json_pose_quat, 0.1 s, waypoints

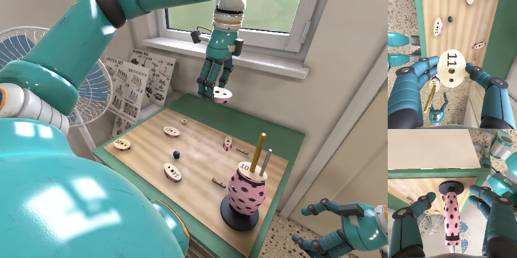R 428 -180 123, -10 55 -83, -98 -19 0, 64, tips 0 -41 145, 12 40 147, -12 40 147. L 457 141 356, 0 11 -99, 99 14 1, 48, tips 0 32 145, 12 -31 146, -12 -33 147. Base. Camera 118 -119 564, 55 55 -63, 71 -71 -1
{"right": {"position": [0.428, -0.180, 0.123], "rotation": [0.187, -0.737, 0.610, 0.225], "gripper": 0.064, "thumb": [0.000, -0.041, 0.145], "index": [0.012, 0.040, 0.147], "middle": [-0.012, 0.040, 0.147]}, "left": {"position": [0.457, 0.141, 0.356], "rotation": [0.037, -0.653, -0.756, -0.040], "gripper": 0.048, "thumb": [0.000, 0.032, 0.145], "index": [0.012, -0.031, 0.146], "middle": [-0.012, -0.033, 0.147]}, "base": [0.000, 0.000, 0.000]}

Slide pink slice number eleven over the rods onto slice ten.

{"right": {"position": [0.428, -0.179, 0.122], "rotation": [0.184, -0.737, 0.610, 0.225]}, "left": {"position": [0.432, 0.058, 0.365], "rotation": [0.036, -0.663, -0.747, -0.033], "gripper": 0.033, "thumb": [0.000, 0.023, 0.144], "index": [0.012, -0.025, 0.145], "middle": [-0.012, -0.026, 0.146]}, "base": [0.000, 0.000, 0.001]}
